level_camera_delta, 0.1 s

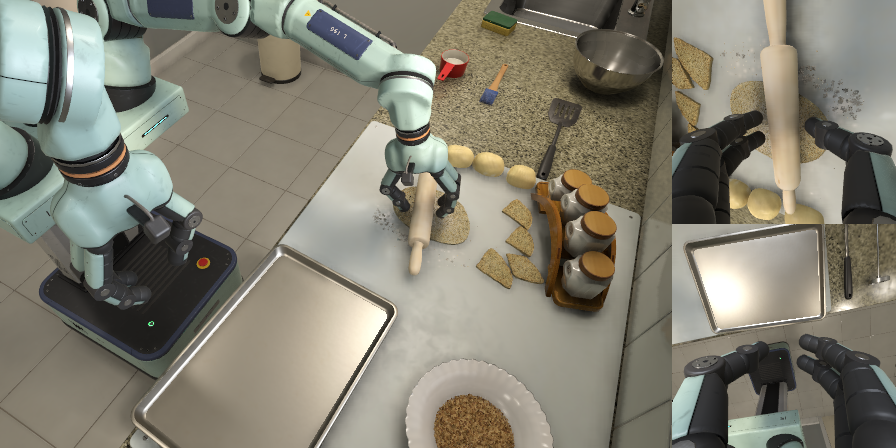R -213 476 303, 0 100 0, -69 0 -73, 37, tips 0 -31 177, 15 29 178, -15 29 178. L 194 695 605, 26 96 -6, -94 26 23, 53, tips 0 39 176, 15 -37 178, -15 -37 178. Camera 735, 2 78 62, 100 -2 0

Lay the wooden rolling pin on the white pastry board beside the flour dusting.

R500500500500500500501t500500500i500500500m500500500 L501502500500500500501t500500500i500500500m500500500
